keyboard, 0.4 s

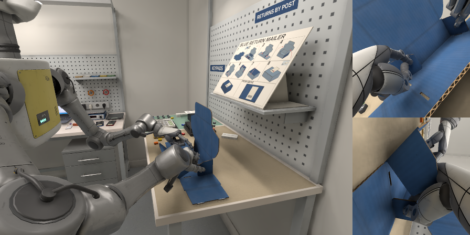R 90 387 626, 74 58 32, -35 -7 93, 0, tips 17 43 133, 18 55 136, 7 49 67, -11 47 60. L 13 412 831, 43 89 -12, -87 45 21, 0, tips 27 -86 102, 32 -118 131, 5 -43 71, -11 -41 63. Base. Camera 425, -1 28 96, 100 2 0

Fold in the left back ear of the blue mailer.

L> a10 r45 w7 i1 e2 j4 index 0 -2 0
